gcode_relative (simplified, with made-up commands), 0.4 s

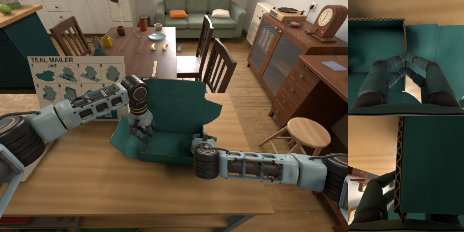R 497 -113 55, 76 -12 -64, 14 99 -3, 23, tips 19 -11 129, 19 27 131, -19 16 130, -19 -11 128. L 510 121 75, -5 0 -100, 12 99 -1, 0, tips 18 6 130, 19 -3 129, -19 -6 129, -19 4 130. Base. Head 0 47. Camera 127 0 594, 68 0 -73, 0 -100 0

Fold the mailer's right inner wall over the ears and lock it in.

T1 G91 G1 X-0.5 Y-7.1 Z-1.0 A-2.7 B0.2 C-3.2 S40.4
T1 M100 (thumb) 0.0 -9.6 2.3
T1 M100 (index) 0.0 5.5 0.4
T1 M100 (middle) 0.0 11.3 1.8
T1 M100 (ring) 0.0 -10.5 2.6
T2 G91 G1 X0.0 Y0.0 Z0.0 A0.0 B0.0 C0.0 S0.1
